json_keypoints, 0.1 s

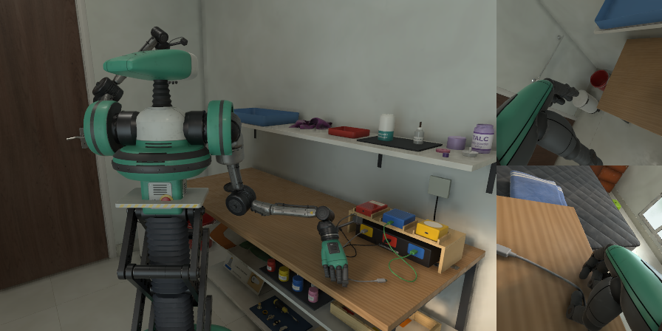R -187 -600 -1, -1 -17 -99, -100 4 0, 10, tips 18 29 106, 18 65 107, 7 43 73, -10 41 63, -21 39 58. L 484 77 625, 0 0 -100, -100 0 0, 96, tips 15 12 123, 21 -106 124, 4 -106 125, -13 -107 122, -28 -104 102. Base. Camera -1097 -319 636, 97 2 -26, 2 -100 -1
{"right": {"points": [-185.5, -580.4, 117.5, -171.6, -601.1, -0.8, -201.5, -599.8, -0.8], "thumb": [17.6, 29.0, 106.4], "index": [17.5, 64.9, 107.4], "middle": [6.6, 42.9, 73.1], "ring": [-9.9, 41.2, 63.0], "little": [-21.3, 38.8, 58.1]}, "left": {"points": [484.7, 76.9, 745.2, 426.2, 77.0, 625.5, 542.2, 77.1, 625.0], "thumb": [15.0, 12.0, 123.1], "index": [21.1, -105.7, 124.2], "middle": [4.0, -106.2, 125.3], "ring": [-12.5, -106.9, 121.5], "little": [-28.1, -104.4, 102.2]}, "base": [0.0, 0.0, 0.000]}

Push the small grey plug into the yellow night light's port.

{"right": {"points": [-185.9, -580.7, 118.0, -171.6, -601.4, -0.4, -202.4, -600.1, -0.3], "thumb": [17.7, 28.4, 106.4], "index": [17.3, 65.0, 107.6], "middle": [6.6, 43.9, 74.7], "ring": [-9.9, 41.1, 64.6], "little": [-21.1, 38.8, 59.2]}}
